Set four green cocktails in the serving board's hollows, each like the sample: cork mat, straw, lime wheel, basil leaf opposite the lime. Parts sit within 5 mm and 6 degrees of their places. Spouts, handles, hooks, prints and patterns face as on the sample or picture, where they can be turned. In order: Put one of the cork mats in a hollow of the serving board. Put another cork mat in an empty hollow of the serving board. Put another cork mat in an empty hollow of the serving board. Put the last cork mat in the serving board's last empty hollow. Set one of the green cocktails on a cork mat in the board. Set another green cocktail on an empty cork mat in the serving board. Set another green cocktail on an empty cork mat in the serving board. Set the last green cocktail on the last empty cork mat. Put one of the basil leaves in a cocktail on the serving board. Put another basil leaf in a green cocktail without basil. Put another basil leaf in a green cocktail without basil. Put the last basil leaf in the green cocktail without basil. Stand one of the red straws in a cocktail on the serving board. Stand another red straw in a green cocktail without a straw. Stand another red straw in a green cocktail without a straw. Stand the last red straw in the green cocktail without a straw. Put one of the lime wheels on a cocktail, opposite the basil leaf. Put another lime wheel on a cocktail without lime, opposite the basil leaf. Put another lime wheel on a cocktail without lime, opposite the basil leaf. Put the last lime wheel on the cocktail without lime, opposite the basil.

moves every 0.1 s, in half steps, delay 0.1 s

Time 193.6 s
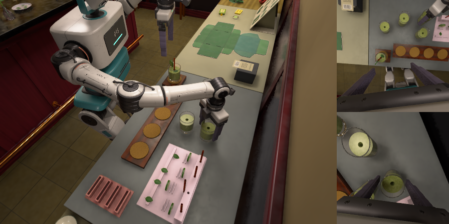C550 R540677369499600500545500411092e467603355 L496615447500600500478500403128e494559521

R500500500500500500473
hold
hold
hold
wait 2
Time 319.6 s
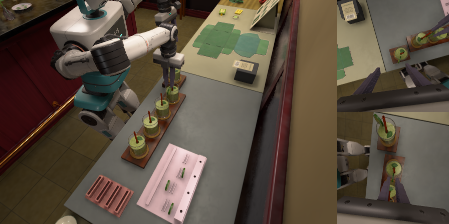C550 R497649420500600500591500458018e460567357 L500634483514598490445500416091e483578564

R500500500
R500500500500500500482
hold
hold
hold
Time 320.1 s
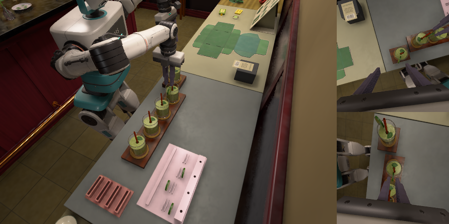C550 R497649420500600500591500458018e459567357 L500634483514598490445500416091e483578564

hold
hold
R500504500
R500518500
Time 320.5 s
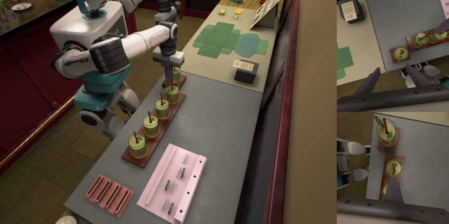C550 R497649420500600500591500458000e459567357 L500634483514598490445500416091e483578564

R500530500
R500532500
R500526500
R500516500
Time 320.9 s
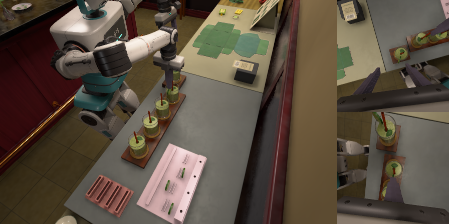C550 R497654420500600500591500458000e460569357 L500634483514598490445500416091e483578564

R501504498
R501490492
R504480477e484488486
R508480449e471492467
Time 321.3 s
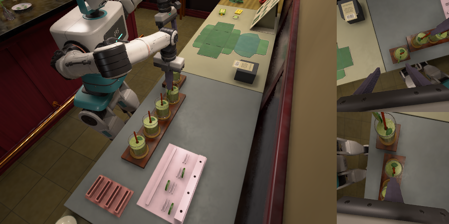C550 R497655419500600500591500458000e460570356 L500634484514598490445500416091e483578564

R510490419500498500518e462506448
R512500400500496500500e456516441
R513508392e454520442
R515510393498498499500e454522446
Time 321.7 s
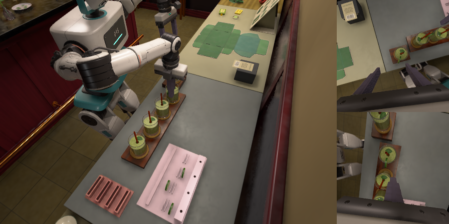C550 R499653401500600500591500460000e452570346 L500634483514598490445500416091e483578564

R515510393498496499500e455522454
R513512392e459524460
R513512392500498500500e461522465
R514518395500496500500
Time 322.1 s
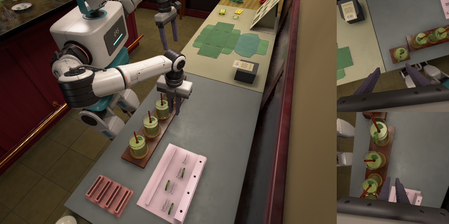C550 R502655377500600500592500461018e442576335 L500634483514598490445500416091e483578564

R514524395
R514528395497498501500
R514530396498496499500
R515530397498496499500
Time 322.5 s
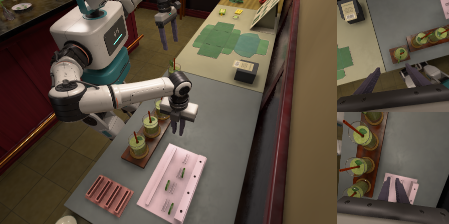C550 R505660354500600500593500464018e436581330 L500634483514598490445500416091e483578564

R514530396e496516494
R515530397498498499500
R515530404498496499500
R509528425
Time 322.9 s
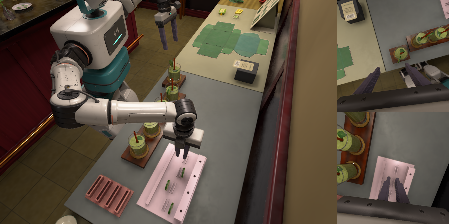C550 R508667331500600500594500466018e434586328 L500634484514598490445500416091e483578564

R506524452
R503516475
R501510492
R501506498
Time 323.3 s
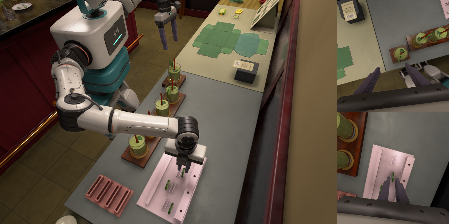C550 R509672322500600500594500467018e436590328 L500634483514598490445500416091e483578564

hold
hold
hold
R502514501500496500500
R503528503500494500500
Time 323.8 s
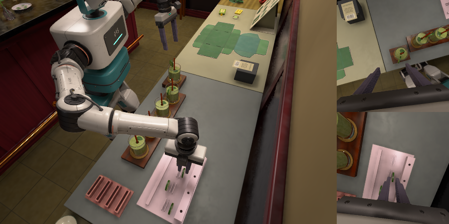C550 R509672322500600500594500467018e436590328 L500634483514598490445500416091e483578564

R501532503500494500500
R502524501
R500512500
hold
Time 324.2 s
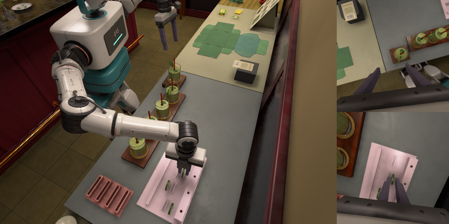C550 R510678322500600500595500470018e437592328 L500634483514598490445500416091e484578564

hold
R500500500500500500489
hold
hold
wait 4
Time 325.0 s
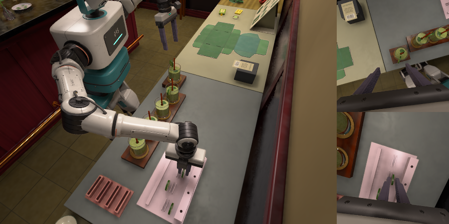C550 R510679322500600500595500470010e437592328 L500634483514598490445500416091e483578564

hold
R500496500
R499482502
R497466507
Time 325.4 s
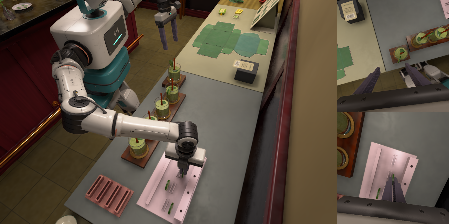C550 R510678322500600500596500470005e437592328 L500634483514598490445500416091e483578564

R491450525500502500500
R484442545500504500500e476470494
R475446570500504500500e474466495
R470454587502506501500
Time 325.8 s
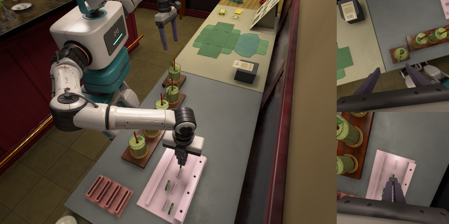C550 R508668328500600500595499469005e434588327 L500634483514598490445500416091e484578564

R466458594502506501500
R466458594502506501500
R466460596502506501500
R465464598501506503500
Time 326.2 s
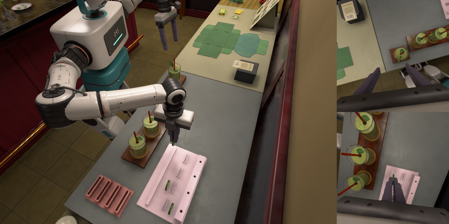C550 R500658350501600500593499465005e429582326 L500634483514598490445500416091e483578564

R465470598501506503500e508474510
R466476601502506501500e515470515
R465482603502504501500
R465484603502504501500
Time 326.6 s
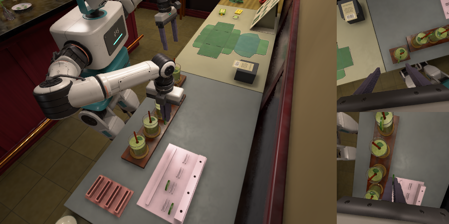C550 R492651372500600499592499460005e430577328 L500634483514598490445500416091e484578564

R466484596502506501500
R468488586502506501500
R477498562
R486506535502502501500e515488515
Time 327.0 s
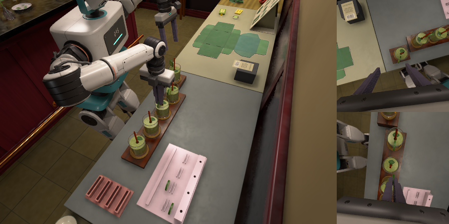C550 R485648392500600499590499457005e437572334 L500634484514598490445500416091e484578564

R493508515
R497506503
hold
R501502498
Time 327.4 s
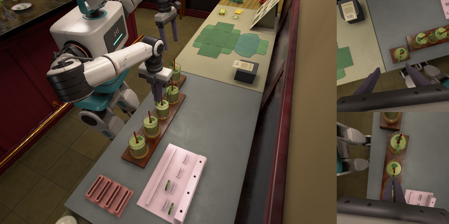C550 R484650395500600500590500457005e439570336 L500634483514598490445500416091e483578564

hold
hold
R500510500
R500520500500498500500
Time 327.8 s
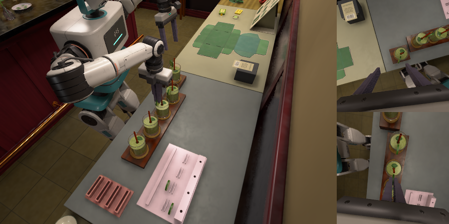C550 R484650394500600500590500457005e439570335 L500634483514598490445500416091e483578564

R500526500
R500526500
R500524500
R500522500500500500513
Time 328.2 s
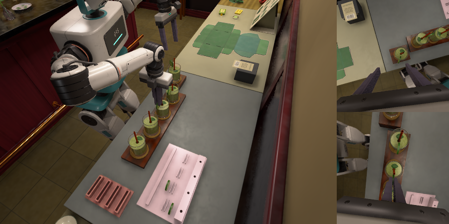C550 R484656394500600500590500457005e440572335 L500634483514598490445500416091e483578564

hold
R497506501
hold
hold
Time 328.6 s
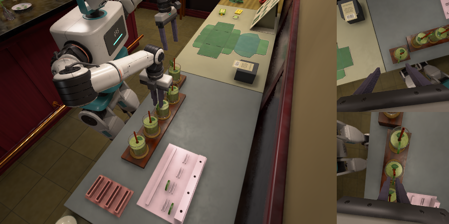C550 R484658394500600500590500457018e441574335 L500634483514598490445500416091e483578564

hold
R500494500
R500464500
R502438501
R500452500
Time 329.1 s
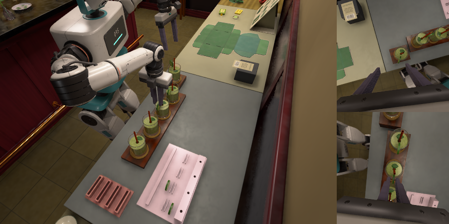C550 R484655394500600500590500457018e440573335 L500634483514598490445500416091e483578564

hold
hold
R500500500500500500482
R500500500
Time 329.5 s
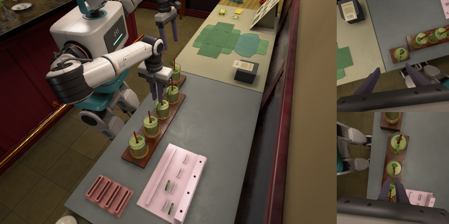C550 R484649394500600500590500457018e438571335 L500634483514598490445500416091e483578564

hold
hold
R500504500
R500516500e505498504
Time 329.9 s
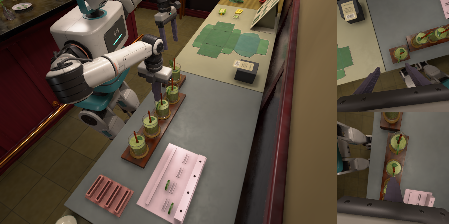C550 R484649394500600500590500457000e438571335 L500634483514598490445500416091e483578564

R500530500
R502532501
R500526500
R500514500
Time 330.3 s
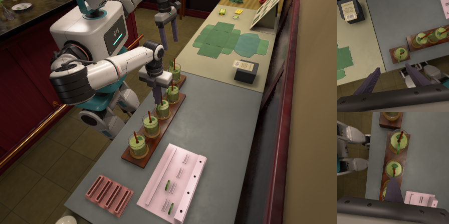C550 R484654394500600500590500457000e440572335 L500634483514598490445500416091e484578564

R499504497
R500488489
R503476475
R508478444
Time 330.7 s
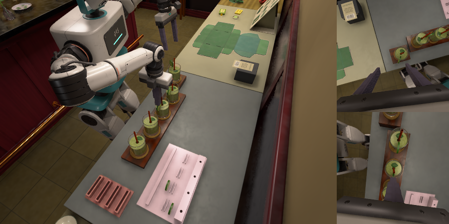C550 R484655394500600500590500457000e439572335 L500634484514598490445500416091e483578564

R510490415500500500518
R513502398
R513506392e449524473
R512506391e453518479
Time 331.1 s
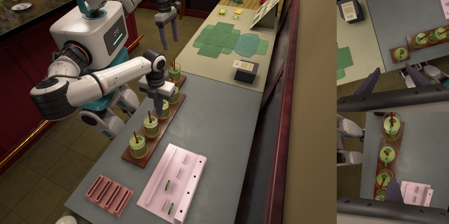C550 R486652374500600501590500457000e429577328 L500634483514598490445500416091e483578564

R513506392
R513512392
R513520394
R512526396
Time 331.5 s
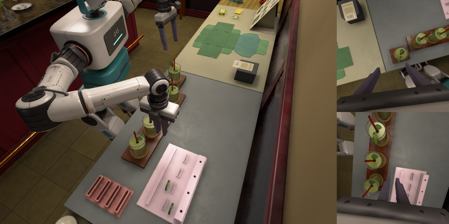C550 R489654350500600501590500457018e419582323 L500634483514598490445500416091e483578564

R512530396
R514532396
R514530396e503508499
R514532401e513506501
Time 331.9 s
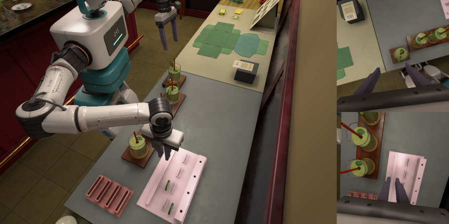C550 R491661327500600501590501457018e417587322 L500634483514598490445500416091e483578564

R512536409e521508503
R509540436
R504540467
R501528487
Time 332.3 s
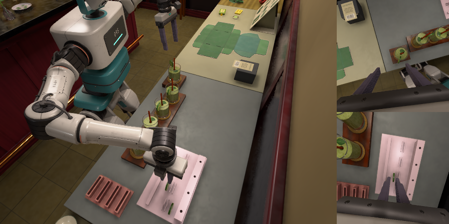C550 R493669311500600501590501457018e420589322 L500634483514598490445500416091e483578564

R500516496
hold
hold
hold
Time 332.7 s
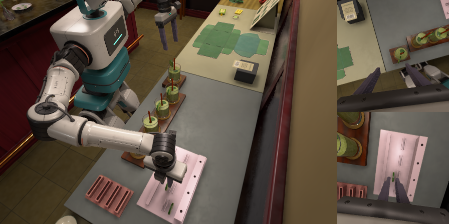C550 R493672310500600500590500457018e421590322 L500634483514598490445500416091e483578564

hold
R504516502500494500500
R504530502500490500500
R502532501
R502522501500498500500
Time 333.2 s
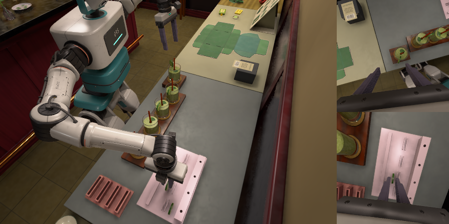C550 R494676310500600500592500461018e421591322 L500634483514598490445500416091e483578564

R500512500500498500500
R500504500
hold
R500500500500500500489
hold
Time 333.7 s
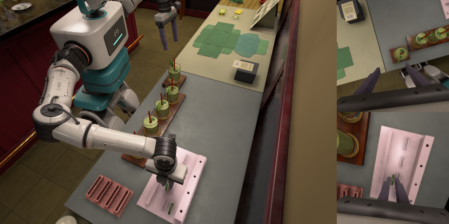C550 R494679310500600500593500462018e422592322 L500634483514598490445500416091e483578564

hold
hold
R500496500
R499484502
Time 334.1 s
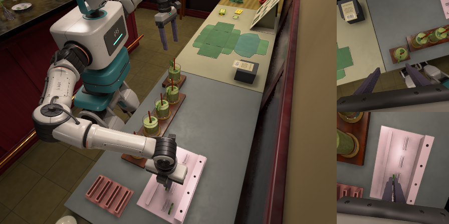C550 R494679310500600500593500462005e422592322 L500634483514598490445500416091e483578564

R498468505
R492450523
R485438544500502500500
R476440564
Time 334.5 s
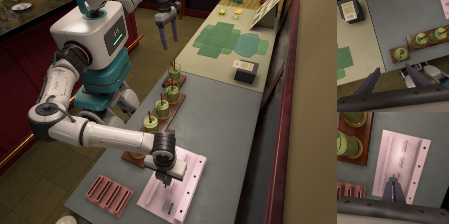C550 R493672312500600500593500462005e420590322 L500634483514598490445500416091e483578564

R468446580
R465450587499502502500e469486497
R465452592e478486499
R464458596502502501500e487490501
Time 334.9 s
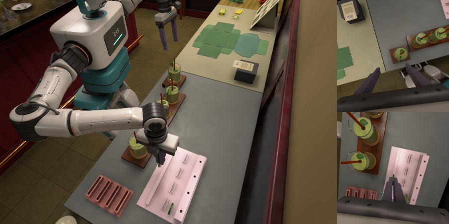C550 R487660328501600499592499461005e412588321 L500634483514598490445500416091e484578564

R463466597502504501500e487488501
R462472599
R461478601
R464482596504502502500
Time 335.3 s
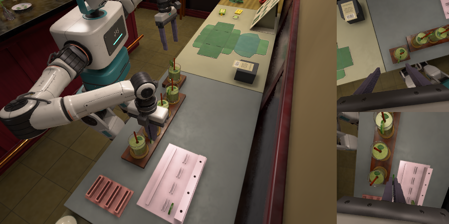C550 R479651349501600499591498459005e409585321 L500634483514599490445500416091e484578564

R469488585
R477496560
R484504535501502503500
R492508514
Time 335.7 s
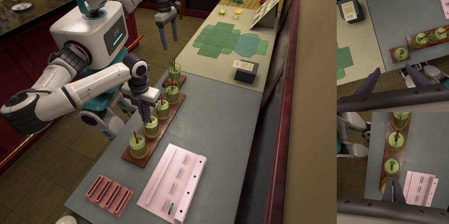C550 R472649367501600499591499458005e412583322 L500634484514598490445500416091e484578564

R497508503502500501500
hold
R500502500
hold
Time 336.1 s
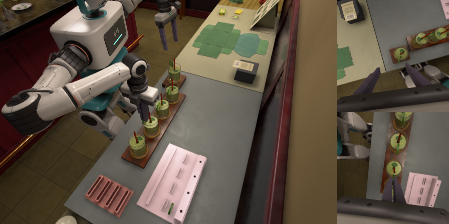C550 R471650368500600500591500458005e412583322 L500634483514598490445500416091e484578564

hold
R500510500
R500518500
R500524500
R500526500
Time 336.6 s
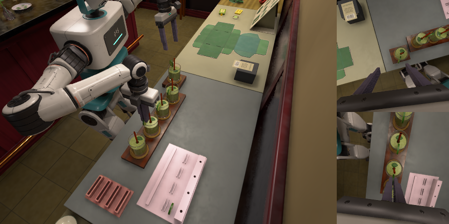C550 R471652368500600500591500458005e412583322 L500634483514598490445500416091e483578564

R500526500
R500522500500500500513
R500514500
hold
